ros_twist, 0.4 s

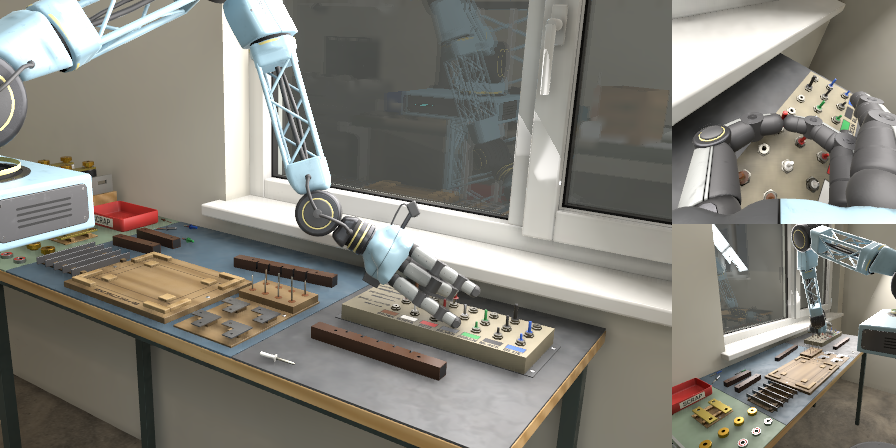R 635 -488 60, 36 -81 -46, -87 -47 16, 0, tips 0 -13 157, 30 95 176, 0 9 161, -30 95 177. Camera -450 -945 509, 80 53 -27, 55 -83 2

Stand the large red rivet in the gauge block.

twist: {linear: {x: -0.001, y: 0.000, z: -0.001}, angular: {x: 0.00, y: 0.00, z: 0.00}}
gripper: {position: 0.000}
thumb: {thumb_x: 0.000, thumb_y: -0.005, thumb_z: 0.001}
index: {index_x: 0.000, index_y: 0.004, index_z: -0.001}
middle: {middle_x: 0.000, middle_y: 0.005, middle_z: 0.001}
ring: {ring_x: 0.000, ring_y: 0.005, ring_z: -0.002}
